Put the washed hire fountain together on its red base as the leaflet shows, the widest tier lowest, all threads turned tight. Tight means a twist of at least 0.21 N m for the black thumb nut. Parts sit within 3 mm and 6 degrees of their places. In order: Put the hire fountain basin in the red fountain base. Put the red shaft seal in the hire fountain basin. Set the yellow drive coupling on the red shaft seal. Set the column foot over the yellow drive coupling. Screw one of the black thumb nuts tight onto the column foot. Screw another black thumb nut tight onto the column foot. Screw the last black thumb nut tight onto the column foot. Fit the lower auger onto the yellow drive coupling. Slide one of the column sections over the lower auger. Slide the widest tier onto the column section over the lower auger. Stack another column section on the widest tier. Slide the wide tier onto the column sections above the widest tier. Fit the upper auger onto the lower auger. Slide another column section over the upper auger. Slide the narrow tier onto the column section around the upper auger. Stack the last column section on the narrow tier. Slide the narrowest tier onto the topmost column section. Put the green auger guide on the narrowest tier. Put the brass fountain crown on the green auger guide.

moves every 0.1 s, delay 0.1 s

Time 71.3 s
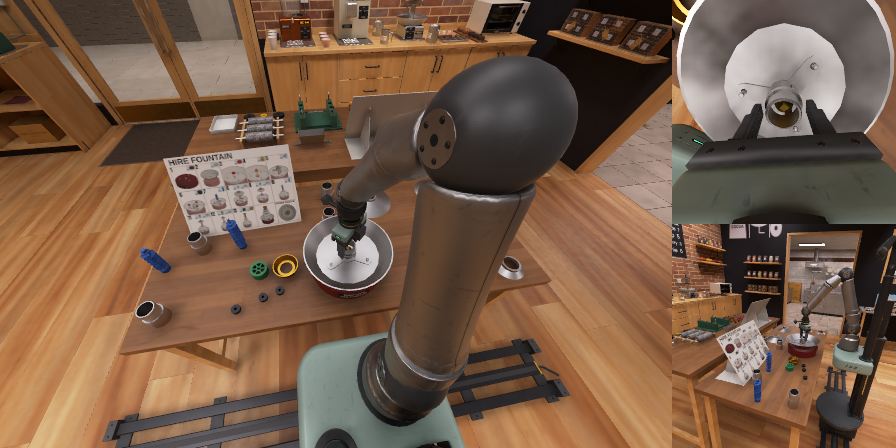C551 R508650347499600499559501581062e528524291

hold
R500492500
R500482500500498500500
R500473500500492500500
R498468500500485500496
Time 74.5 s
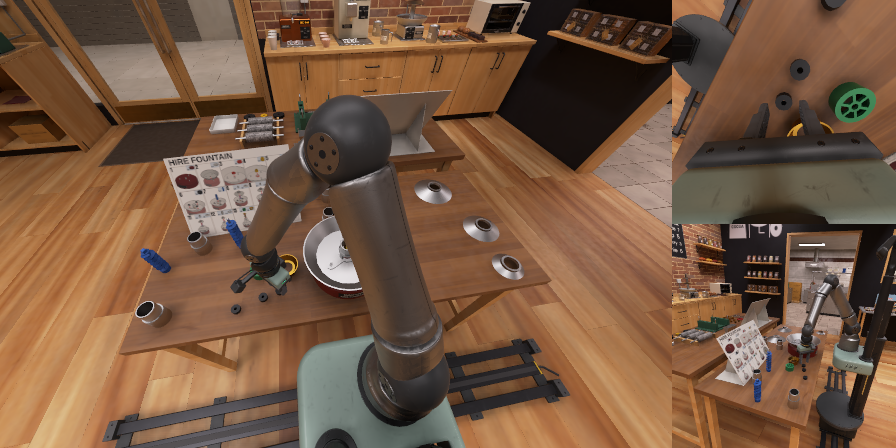C551 R453670323500600500419500559043e502536308

R501518500
R500514500
R500508500
hold
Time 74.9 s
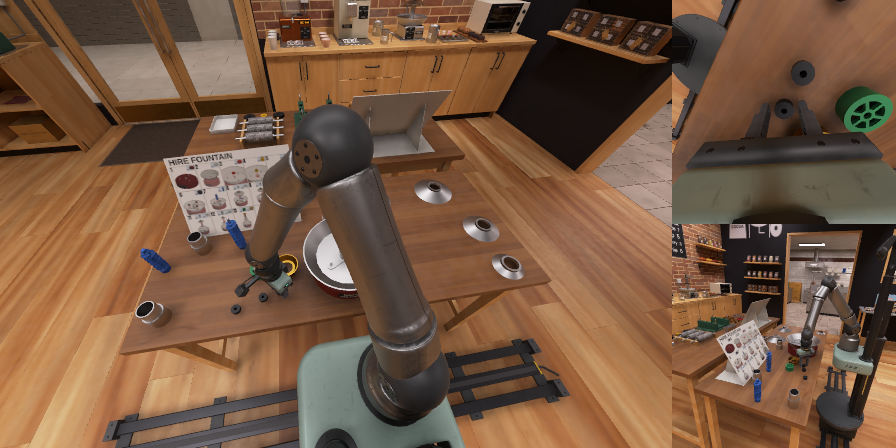C551 R453677322500600500420500560040e497540311

hold
R500500500500500500460
hold
hold
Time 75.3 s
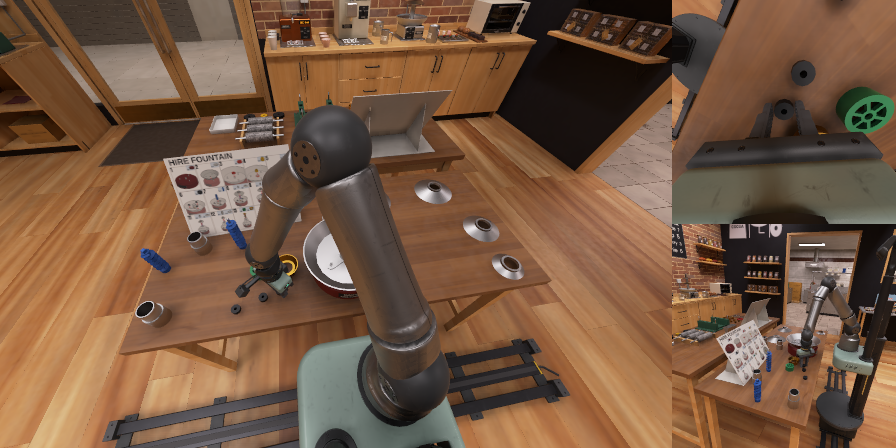C551 R453677323500600500420500560027e497540311

hold
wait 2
R500492500
R500481500500499500500
R500468500500494500500
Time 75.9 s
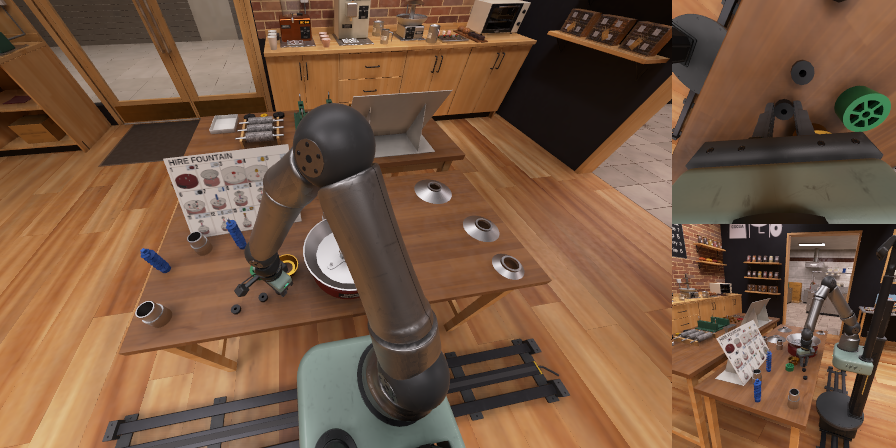C551 R453674322500600500420500560027e498539311

R501459501500488500500
R508454507500484500500
R516454513500483500500
R526461520500483500500
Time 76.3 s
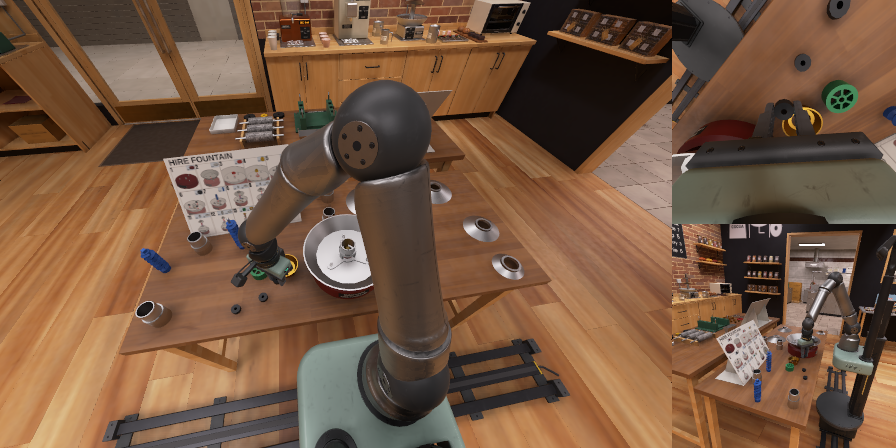C551 R456656325500600500410500543027e510531304

R533469526499483500500
R537477530499483500500
R539482531500483500500
R540488532500483500500
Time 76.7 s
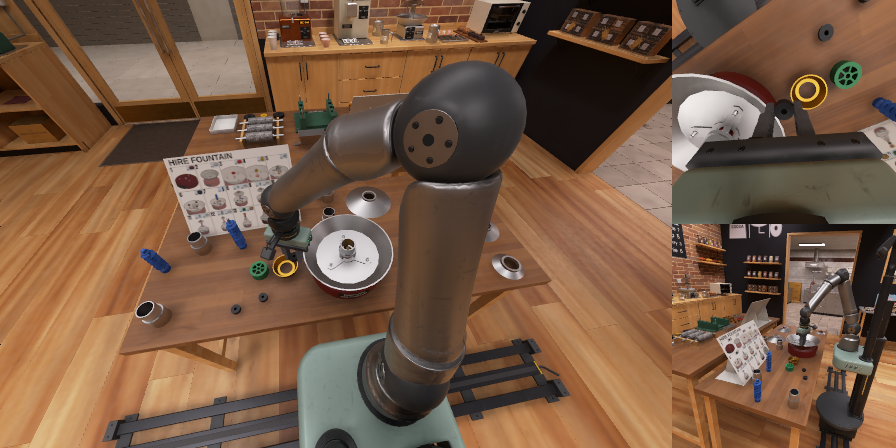C551 R470643336500600500402500519027e524526296

R541493533500483499500
R542496534500483499500
R542497533501483500500
R541497532501484500500
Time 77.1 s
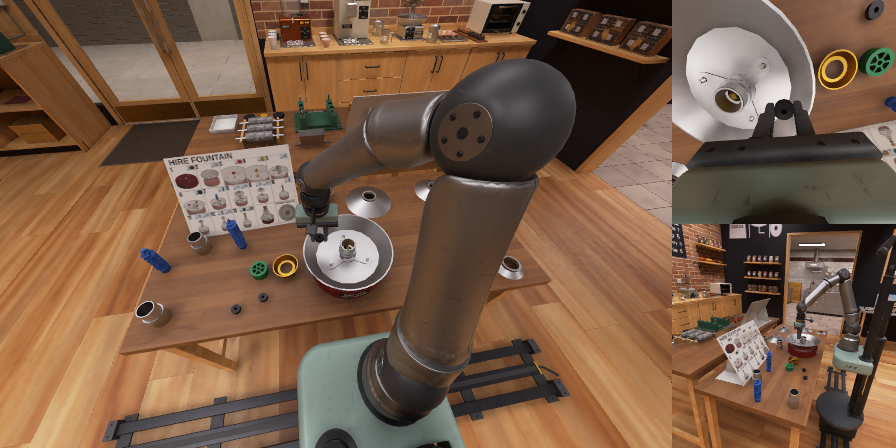C551 R488640351500600500400500493027e533525296

R537498530500485500500
R530504524500486500500
R522510517500488500500
R512519510501489499500
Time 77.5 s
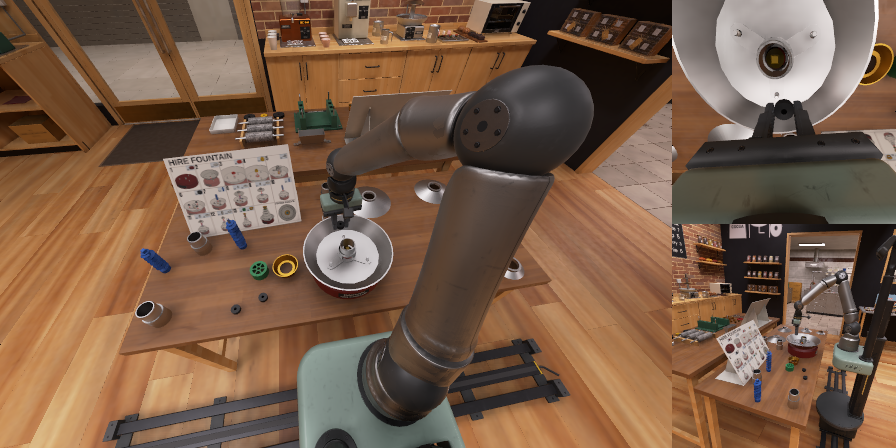C551 R503641362500600500404499472027e541527300

R504527504501490500500e512513522
R500524500500493500500e512513520
R500516500e508509513
R499507499e504504506
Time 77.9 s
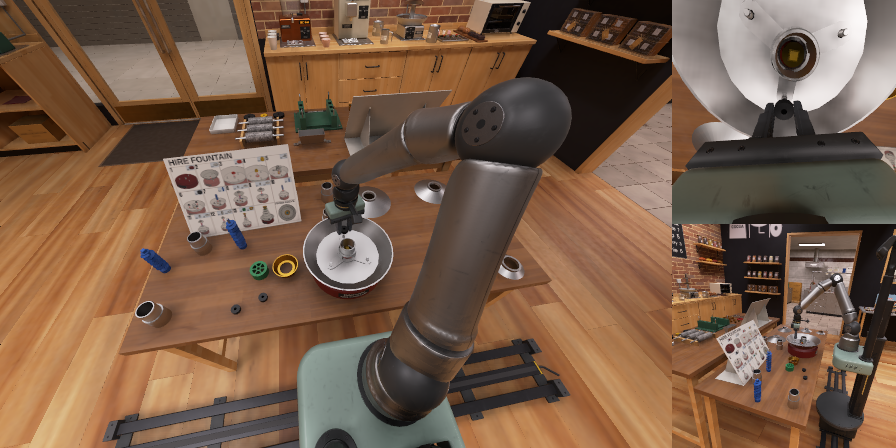C551 R505651364500600500408500460027e546532308

R500502500
hold
R500500500
hold
hold
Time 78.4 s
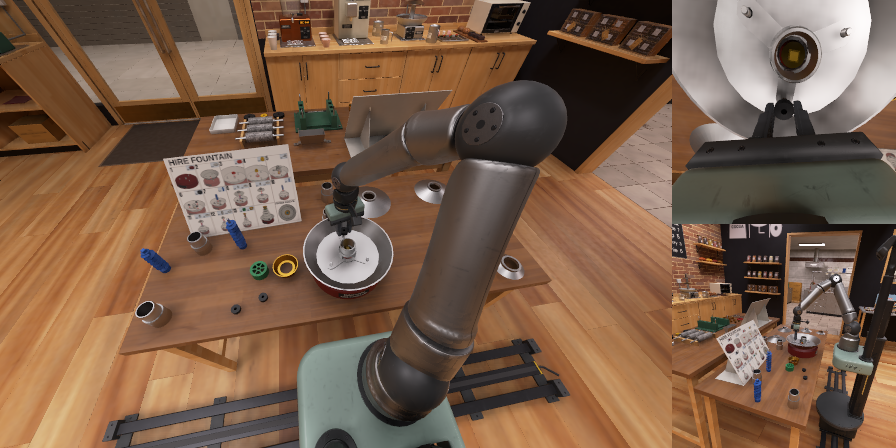C551 R505652364500600500408500460027e547533310

hold
R500503500
R500506500499500500500
R500507500
R500507500
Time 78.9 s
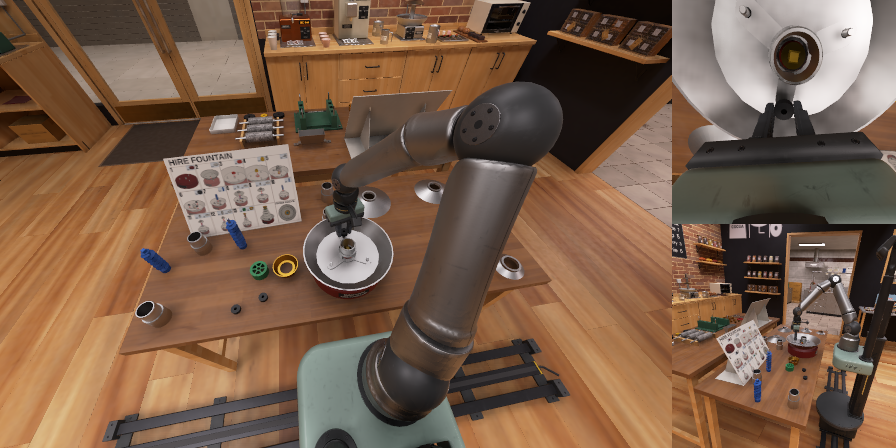C551 R505653364500600499408500460027e547534311

R500507500
R500506500
hold
hold
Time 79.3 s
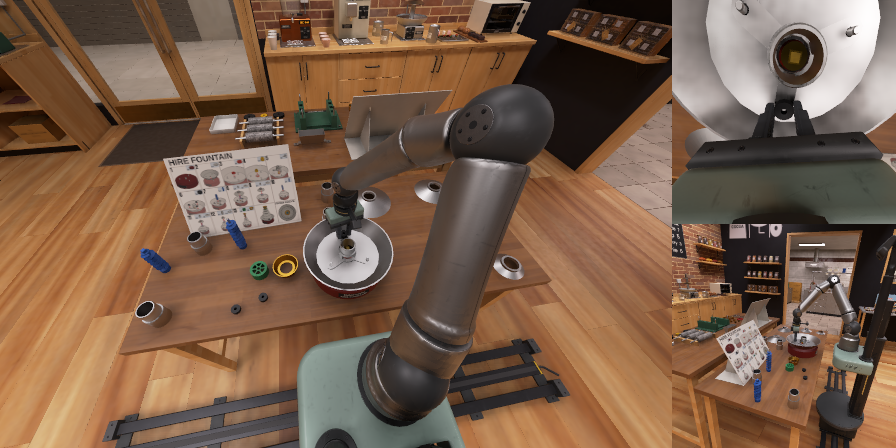C551 R505656364500600499408500460027e547535313

R500501500500524500500
R500501500500548499500
R500501500500556499500
R500501500500557499500
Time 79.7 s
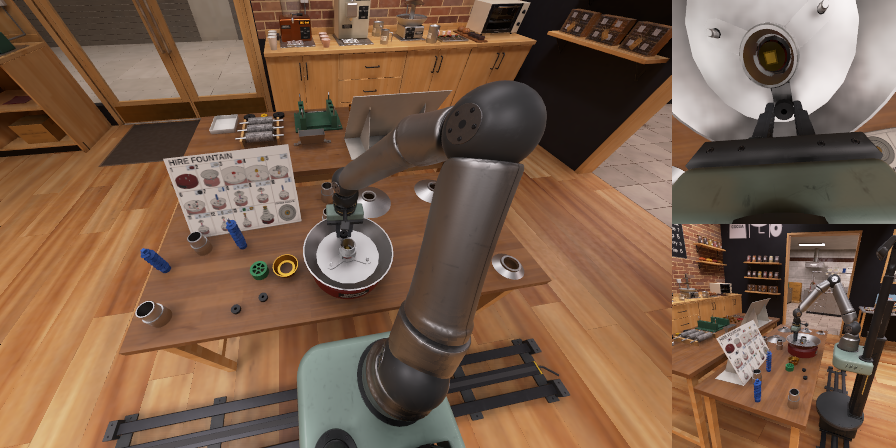C551 R505656364500600499400500504027e544534312

R500501500500558499500
R500501500500557499500
R500501500500557499500
R500501500499558499500
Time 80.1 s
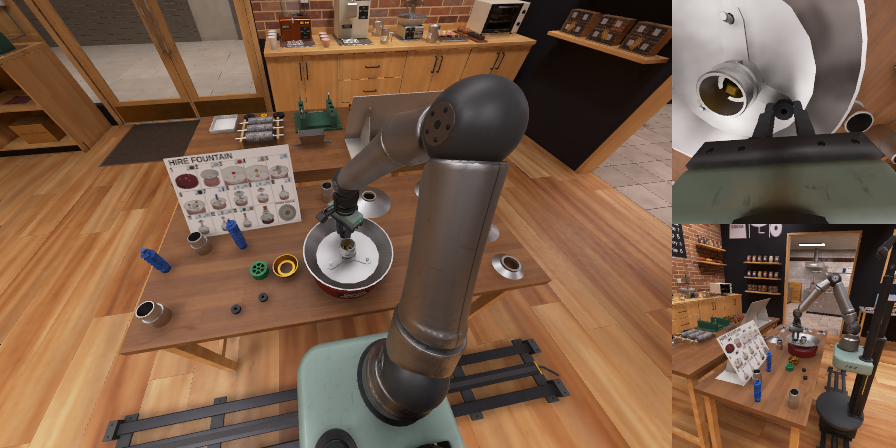C551 R505656364500600500438500578027e536532310

R500501500499558499500
R500501500500557499500
R500501500500557499500
R500501500499557499500
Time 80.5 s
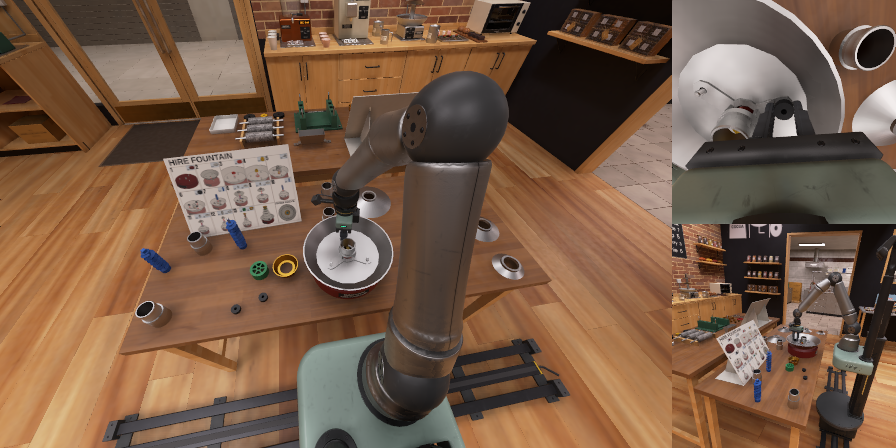C551 R505656364500600500519500598027e529531308

R500501500499557499500
R500501500500557500500
R500501500500558500500
R500501500500558499500
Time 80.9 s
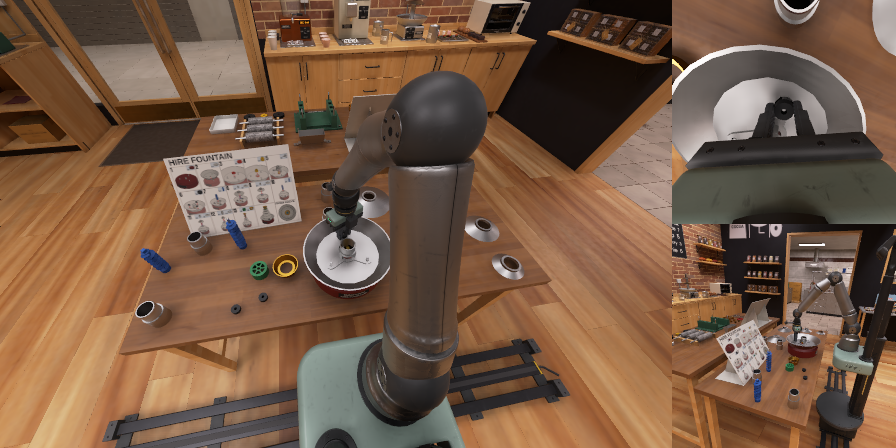C551 R505656364500600499587501549027e524530307

R500501500500557499500
R500501500500556499500
R500501500500557499500
R500500500500557499500
